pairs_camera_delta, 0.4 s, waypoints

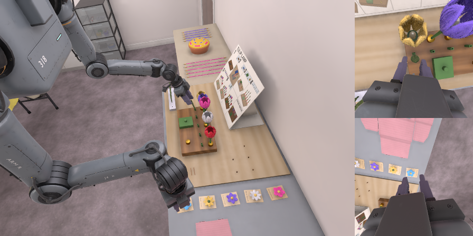R 14 292 716, 14 68 72, -88 41 -22, 29. L 71 -103 1205, 52 64 56, -23 74 -63, 34. Base. Camera 928, -13 -68 -72

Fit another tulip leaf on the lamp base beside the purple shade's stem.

R: position x=+0 y=+0 z=+0 | L: position x=-132 y=-61 z=+67 rotation rx=-2.6 ry=-18.9 rz=-6.7 grip=-4 | base forward=+0 left=+0 turn_left=+0.0
